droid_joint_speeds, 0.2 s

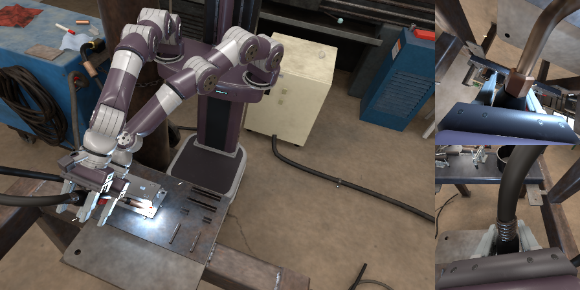R joints -13 61 8 38 -29 35 -157, 768 -87 916, 68 -12 -72, 5 -97 22, 45. L joints -28 63 30 27 110 -19 -83, 731 -92 819, 82 -10 -57, -4 98 -21, 48. Torso joints 599. Base. Camera 982 287 1528, -65 -16 -74, -33 94 8

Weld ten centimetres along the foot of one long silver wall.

[0.00, -0.02, 0.02, 0.02, -0.03, -0.02, 0.01, 0.67, -0.01, 0.01, -0.02, 0.00, 0.01, -0.01, -0.01, 0.59, 0.000, 0.000, 0.000, 0.00]
